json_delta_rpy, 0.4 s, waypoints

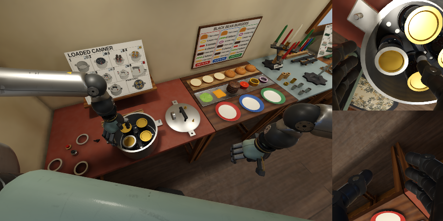R 355 -296 1009, 1 1 -100, 6 100 1, 45, tips 0 -30 145, 23 32 147, 0 32 147, -23 33 147. L 385 290 1000, -2 1 -100, 89 -45 -2, 84, tips 0 52 145, 23 -50 147, 0 -50 147, -23 -50 147. Base. Camera 128 12 1593, 59 10 -80, 16 -99 0

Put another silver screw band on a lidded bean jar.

{"right": {"position": {"x": -0.1, "y": 0.1, "z": -0.1}, "thumb": {"thumb_x": 0.0, "thumb_y": 0.0, "thumb_z": -0.1}, "index": {"index_x": 0.0, "index_y": 0.2, "index_z": 0.2}, "middle": {"middle_x": 0.0, "middle_y": -0.3, "middle_z": -0.8}, "ring": {"ring_x": 0.0, "ring_y": 0.7, "ring_z": 0.2}}, "left": {"position": {"x": 2.9, "y": 11.8, "z": 0.1}, "rotation": {"roll": 0.0, "pitch": -0.3, "yaw": 37.9}, "thumb": {"thumb_x": 0.0, "thumb_y": 0.2, "thumb_z": 0.5}, "index": {"index_x": 0.0, "index_y": -0.1, "index_z": 0.1}, "middle": {"middle_x": 0.0, "middle_y": -0.4, "middle_z": 0.0}, "ring": {"ring_x": 0.0, "ring_y": 0.6, "ring_z": 0.2}}}
